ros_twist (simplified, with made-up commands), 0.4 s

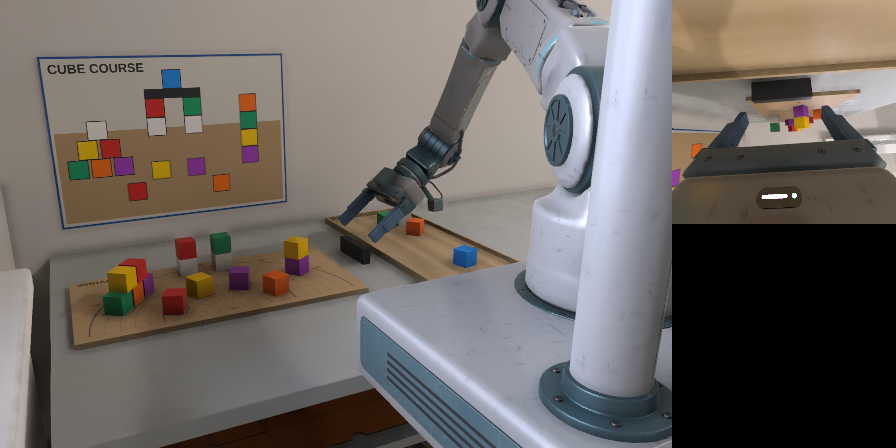R 620 -24 60, -2 79 -62, -100 -3 -1, 106. Base. Camera -318 469 382, 87 -41 -29, -43 -90 -1

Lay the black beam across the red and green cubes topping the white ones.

twist: {linear: {x: 0.002, y: 0.003, z: -0.033}, angular: {x: 0.00, y: 0.00, z: 0.00}}
gripper: {position: 0.106}
cmd_vel: {linear: {x: 0.000, y: 0.000}, angular: {z: 0.000}}
